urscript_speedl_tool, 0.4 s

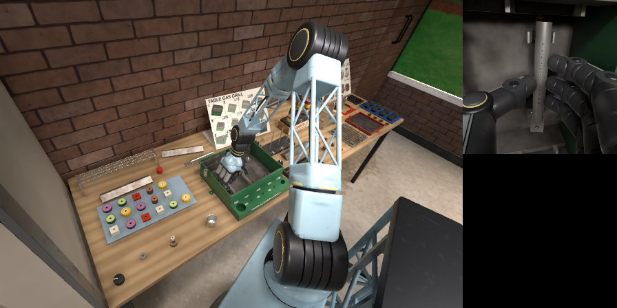R 60 880 748, -16 98 -12, -79 -20 -58, 10, tips 0 -16 173, 30 17 178, 0 17 177, -30 17 177. Base. Camera 947, 6 68 73, 100 -9 0

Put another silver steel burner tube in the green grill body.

speedl(in_tool([-0.001, -0.005, 0.019, 0.00, 0.00, 0.00]), a=5)
rq_move(255)
set_thumb([0.000, 0.000, 0.000])
set_index([0.000, 0.000, 0.000])
set_middle([0.000, 0.000, 0.000])
set_ring([0.000, 0.000, 0.000])
set_base([0.000, 0.000, 0.000])
